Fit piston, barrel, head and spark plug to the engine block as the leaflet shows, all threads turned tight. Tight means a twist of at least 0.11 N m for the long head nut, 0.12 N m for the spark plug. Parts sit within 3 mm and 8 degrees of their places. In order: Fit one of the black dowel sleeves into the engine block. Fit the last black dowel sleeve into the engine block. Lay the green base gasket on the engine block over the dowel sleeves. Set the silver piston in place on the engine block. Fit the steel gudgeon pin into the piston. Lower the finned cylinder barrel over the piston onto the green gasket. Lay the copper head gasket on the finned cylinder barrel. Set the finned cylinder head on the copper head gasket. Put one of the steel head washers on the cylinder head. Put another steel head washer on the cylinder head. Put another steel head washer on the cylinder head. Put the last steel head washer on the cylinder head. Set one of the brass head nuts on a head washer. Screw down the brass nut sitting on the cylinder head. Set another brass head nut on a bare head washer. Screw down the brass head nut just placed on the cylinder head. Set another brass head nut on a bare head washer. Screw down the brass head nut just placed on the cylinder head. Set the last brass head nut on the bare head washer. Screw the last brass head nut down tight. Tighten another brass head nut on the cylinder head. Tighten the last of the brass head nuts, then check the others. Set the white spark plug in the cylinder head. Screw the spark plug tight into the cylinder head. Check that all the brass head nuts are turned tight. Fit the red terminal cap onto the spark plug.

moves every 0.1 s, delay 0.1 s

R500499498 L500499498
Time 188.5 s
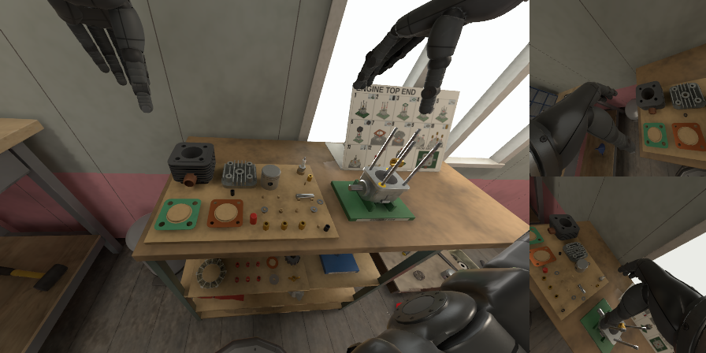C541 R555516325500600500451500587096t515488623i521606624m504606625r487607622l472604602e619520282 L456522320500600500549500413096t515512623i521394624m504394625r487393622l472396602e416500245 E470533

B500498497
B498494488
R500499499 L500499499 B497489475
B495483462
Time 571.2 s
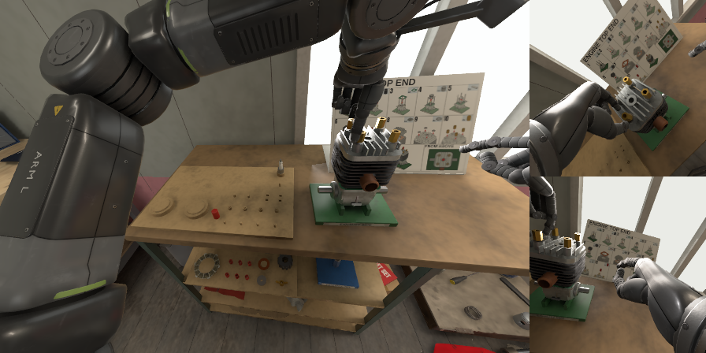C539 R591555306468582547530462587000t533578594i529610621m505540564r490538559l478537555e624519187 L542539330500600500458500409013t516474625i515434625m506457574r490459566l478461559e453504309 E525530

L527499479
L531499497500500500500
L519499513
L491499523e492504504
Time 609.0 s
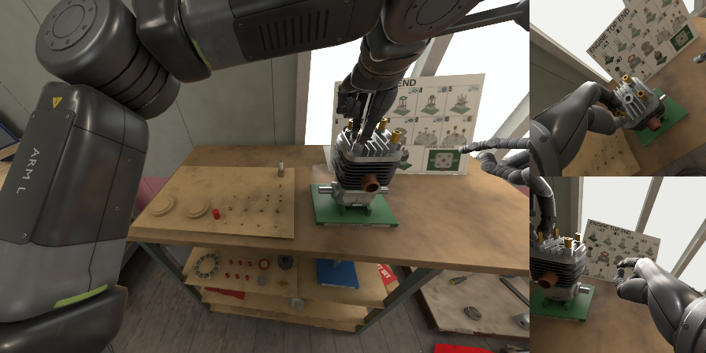C539 R591555306468582547530462587000t533578594i529610621m505540564r490538559l478537555e624519187 L546540326500600500473500404006t517463624i523442625m506443625r491459558l479460553e460501306 E525530

L498498500500513499500r499499499l500499499
L498498500500511500500t500474489m500513494
L499498500500508500500t500471487i497515494m499514493r499499499l500499499
L499498500500505500500t500468484i497517493m499515492r500499499
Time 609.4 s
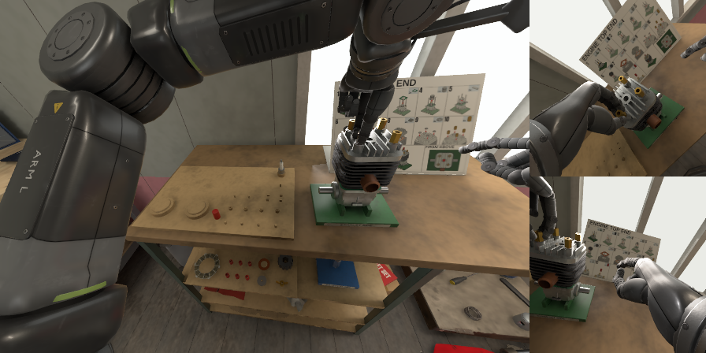C539 R591555306468582547530462587000t533578594i529610621m505540564r490538559l478537555e624519187 L545540326500600500459500409006t517464624i524442625m506444625r490458557l478459552e456504308 E525530

Lt501466483m499516491
Lm500515492
hold
Lt507470485i496520491m500507496
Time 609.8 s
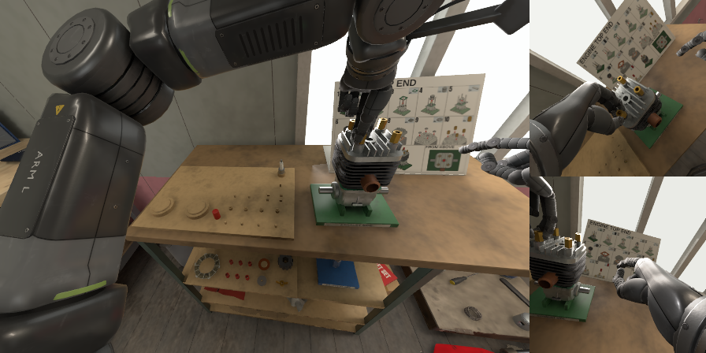C539 R592555306468582547530462587000t533578594i529610621m505540564r490538559l478537555e624519187 L545540326500600500455500411000t511460623i524441625m505453621r490457556l478458551e455504309 E525530

L500499500500501499500
L500498500500504499500e497500500
L500498501500508500500e495501501
L499498503500510500500t509470485i495512495
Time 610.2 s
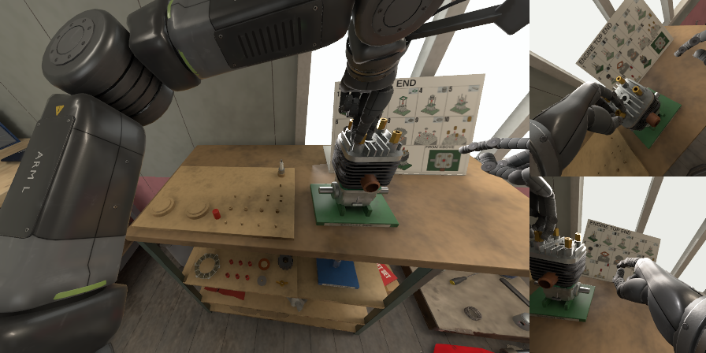C539 R592555306468582547530462587000t533578594i529610621m505540564r490538559l478537555e624519188 L546540326500600500452500412000t510459622i526447624m503455621r490457556l478458551e455504309 E525530

L499498503500509500500
L499498504500508499500
L499498504500505500500
hold
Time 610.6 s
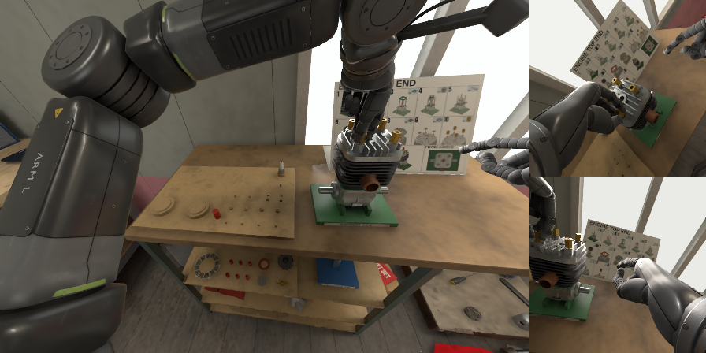C539 R592555306468582547530462587000t533578594i529610621m505540564r490538559l478537555e624519188 L546540326500600500442500419000t510458622i525445625m503454621r490457556l478458551e453506311 E525530

hold
hold
Lt507481491i497509496m502501499r500501502l500501501
Lt506500499i499498499m503489503r500501503l501502503
Lt505514502i500491501m501482504r500502508l501502507
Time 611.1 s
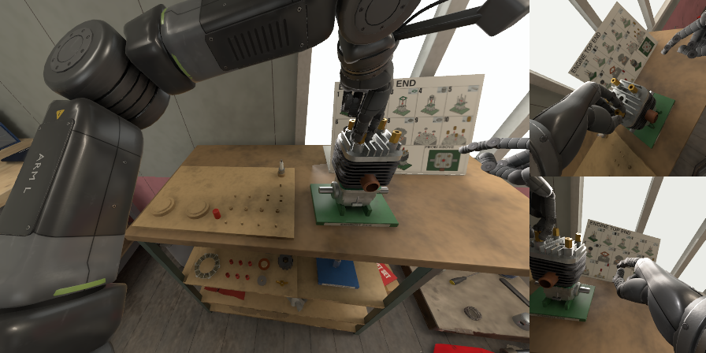C539 R592555306468582547530462587000t533578594i529610621m505540564r490538559l478537555e624519188 L545540326500600500440500420000t510458622i525444625m504454621r490458556l478458551e453506311 E525530

Lt504516502i500490501m501481504r500501505l500501504
Lt502515502i499493500m502480504
Lt500506501i498497500m502492501r500500502l500500502
Lt499500500m501499500
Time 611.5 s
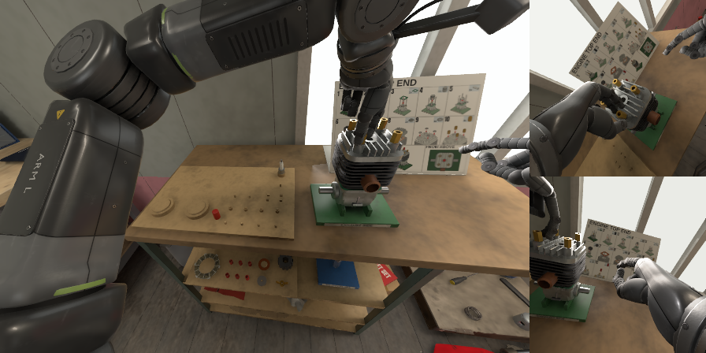C539 R592556306468582547530462587000t533578594i529610621m505540564r490538559l478537555e624519187 L546540326500600500440500420025t516473624i525433626m506433625r490460563l478460557e452506310 E525530

Li499501500r500500502
Lm500502500r500500502l500500501
hold
hold
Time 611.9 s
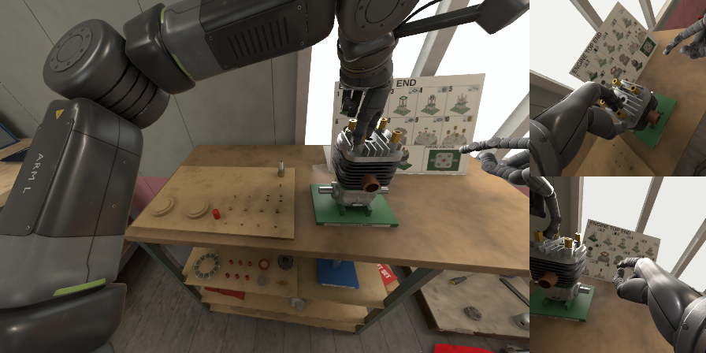C539 R591555306468582547530462587000t533578594i529610621m505540564r490538559l478537555e624519187 L545539326500600500440500420025t515473624i524433626m507433626r490460566l478461559e452506311 E525530

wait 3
L499493499
L499487499
L499484499
L498486499
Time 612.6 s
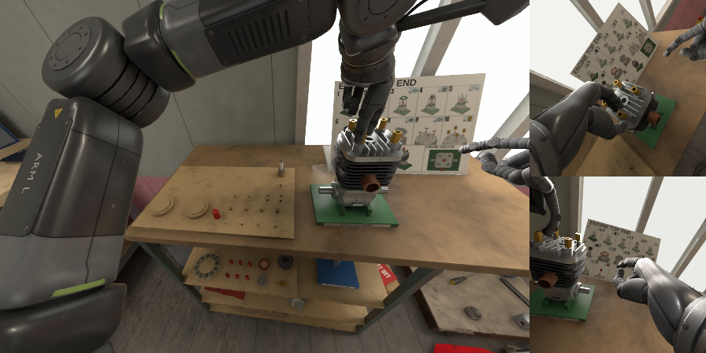C539 R591555306468582547530462587000t533578594i529610621m505540564r490538559l478537555e624519187 L546537326500600500440500420025t515473624i524433626m507433626r490460566l478461559e453505310 E525530

hold
hold
L499499500
hold
hold
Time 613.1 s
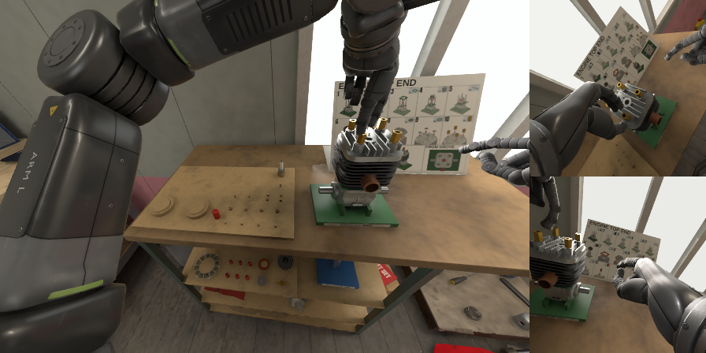C539 R591555306468582547530462587000t533578594i529610621m505540564r490538559l478537555e624519187 L545534326500600500440500420025t515473624i524433626m507433626r490460566l478461559e453505309 E525530

Lt500501500i500498500m500501499
Lt500509502i499489502m499509494
Lt500523502i497475502m498519478
Lt500532499i493468498m499520463
Lt500529497i493475496m502511462
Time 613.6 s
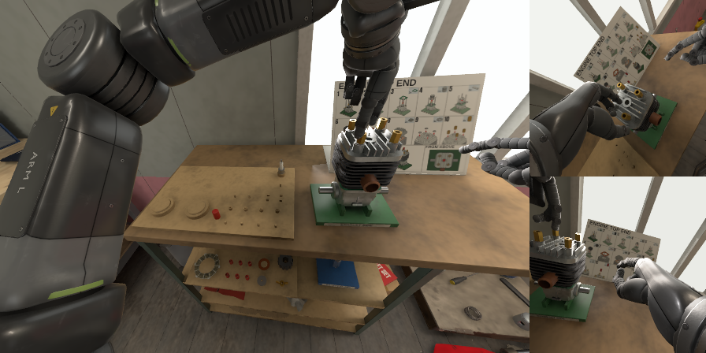C539 R591555306468582547530462587000t533578594i529610621m505540564r490538559l478537555e624519187 L545534326500600500440500420043t515489627i522414628m504449609r490460566l478461559e453505309 E525530

Lm501504474
hold
Lm500501495
hold
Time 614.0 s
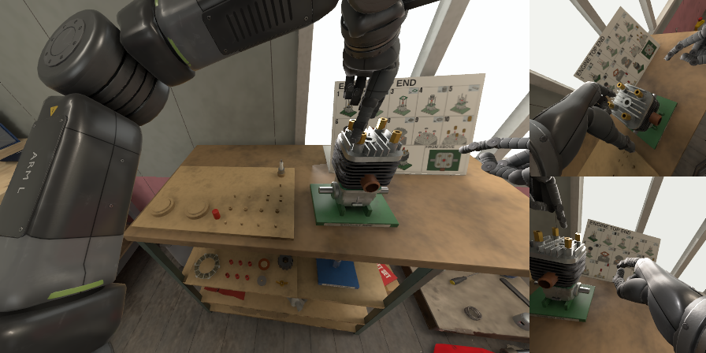C539 R591555306468582547530462587000t533578594i529610621m505540564r490538559l478537555e624519187 L545534326500600500440500420071t515512623i516395624m506456576r490460566l478461559e453505309 E525530

L498499499500499498500t500491501i499505501
L497499500499495495500t500485501i499511501
L497499500498491492500t501485501i500512501
L496499500497487489500t500488500i500513500
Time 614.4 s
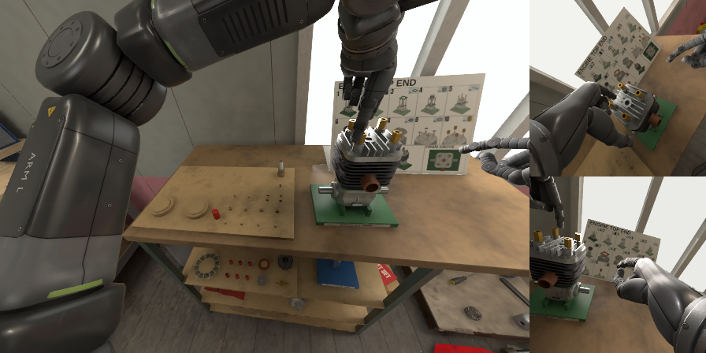C539 R591555306468582547530462587000t533578594i529610621m505540564r490538559l478537555e624519187 L545534326504600499444501417055t515500624i515404625m506456574r490460566l478461559e452505310 E525530

L496499500496485486500t500487500i500512500
L496499500495484485500t500486500i500512500e485500500
L496500500495484485500t500488500i500512500
L496500500496483485500t500490500i500512500
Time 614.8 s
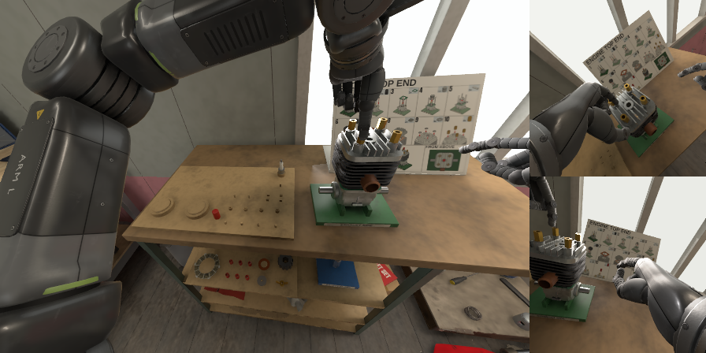C539 R591555306468582547530462587000t533578594i529610621m505540564r490538559l478537555e624519187 L545534326523597496463505407031t515484625i515419625m506456574r490460566l478461559e447505310 E525530

L496500500496483485500t500492500i500511500
L496500499495483485500t501493499i501509499m500500499r500500499l501500500
L496500499495484485500t500501500i500501500m500499500r499500500
L496500499496485486500t500501500i500501500m500500501r499500500
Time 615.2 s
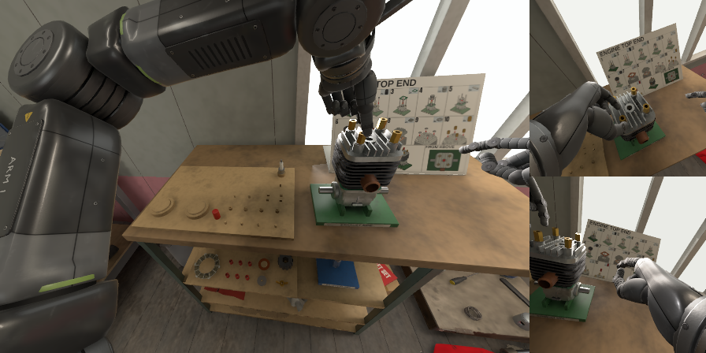C539 R592555306468582547530462587000t533578594i529610621m505540564r490538559l478537555e624519187 L545534327546589499489504401015t515475624i516432625m506456574r490460566l479460559e442506310 E525530

L496500499496487488500t501486496i502515496m500500499r500500499l500500499
L497500499497490491500t500499500i500501500m500501500r501500500l500501501
L498500500498494495500t500493499i500505499m500500499l500501500
Lt499506502i498493502m500500501r500500501l500500501
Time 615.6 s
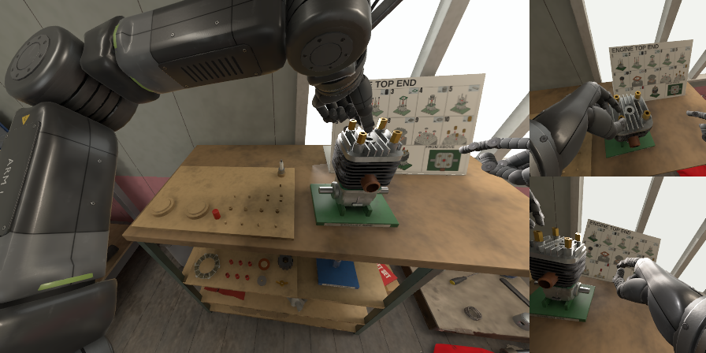C539 R592555306468582547530462587000t533578594i529610621m505540564r490538559l478537555e624519187 L545534327557582503504500400008t515470623i516437624m506457574r490460566l479461559e440507311 E525530

L499499500500499500500
Li499495501
hold
hold
